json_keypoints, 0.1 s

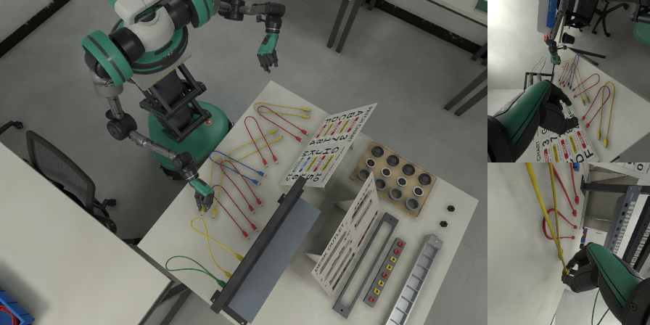R 619 -301 42, 45 -67 -59, 83 56 0, 0, tips 15 37 124, 16 60 125, 7 44 63, -10 41 57, -21 41 51. L 413 310 219, 57 1 -82, 0 100 1, 15, tips 15 -25 125, 15 -68 126, 7 -44 75, -10 -41 66, -21 -40 59. Base. Camera 943 -375 1310, -26 25 -93, 70 71 0
{"right": {"points": [564.6, -220.4, 112.5, 610.5, -306.3, 41.7, 627.1, -295.1, 41.7], "thumb": [15.2, 37.3, 123.9], "index": [15.6, 59.7, 125.0], "middle": [6.9, 44.2, 63.0], "ring": [-10.3, 41.4, 57.0], "little": [-21.5, 41.1, 51.4]}, "left": {"points": [344.0, 309.2, 317.6, 412.8, 327.9, 219.5, 412.9, 292.7, 219.2], "thumb": [14.6, -25.5, 125.0], "index": [15.0, -67.8, 125.8], "middle": [6.5, -43.5, 74.6], "ring": [-10.0, -40.6, 66.1], "little": [-21.5, -39.6, 59.3]}, "base": [0.0, 0.0, 0.000]}

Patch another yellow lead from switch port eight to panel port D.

{"right": {"points": [564.7, -220.3, 112.4, 610.3, -306.3, 41.6, 627.3, -294.9, 41.6], "thumb": [19.2, 65.4, 110.4], "index": [21.6, 31.4, 111.3], "middle": [6.9, 45.0, 62.7], "ring": [-10.5, 41.5, 57.0], "little": [-21.3, 41.8, 50.7]}, "left": {"points": [344.0, 309.2, 317.6, 412.8, 327.8, 219.5, 412.9, 292.7, 219.2], "thumb": [14.7, -26.0, 124.9], "index": [14.8, -67.3, 125.8], "middle": [6.5, -43.4, 74.6], "ring": [-10.2, -39.9, 66.0], "little": [-21.2, -39.5, 58.7]}, "base": [-0.1, 0.2, 0.000]}
